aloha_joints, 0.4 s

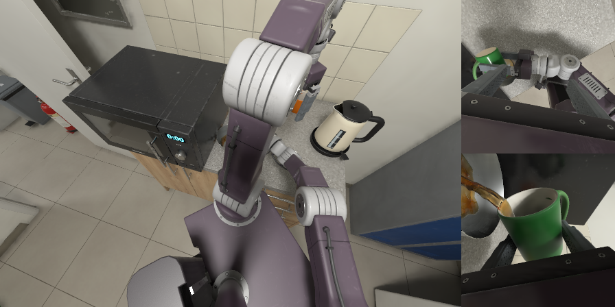R joints -60 80 51 128 51 -70, 270 505 143, -15 99 -5, -29 1 96, 76. L joints 32 3 88 0 89 -32, 315 349 331, 0 0 -100, 0 -100 0, 110. Torso joints 724. Camera -28 64 711, 24 46 -86, 89 -46 0
[0.559, 0.051, 1.539, 0.000, 1.552, -0.561, 1.00, -1.051, 1.395, 0.897, 2.232, 0.899, -1.229, 0.69, 0.724]

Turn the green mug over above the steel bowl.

[0.559, 0.050, 1.539, 0.000, 1.551, -0.560, 1.00, -1.080, 1.315, 1.082, 2.335, 0.964, -1.671, 0.60, 0.724]
